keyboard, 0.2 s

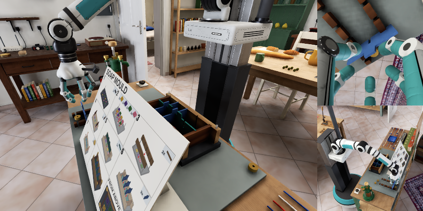R -333 312 595, 0 100 0, -87 0 -50, 51, tips 0 -34 146, 32 -10 147, 20 27 146, -19 27 147, -32 -10 147. Base. Camera 441, 0 52 86, 100 0 0

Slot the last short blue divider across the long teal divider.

> f12 x6 thumb 0 4 0 index -5 2 0 middle -3 -4 0 ring 3 -4 0 little 5 3 0
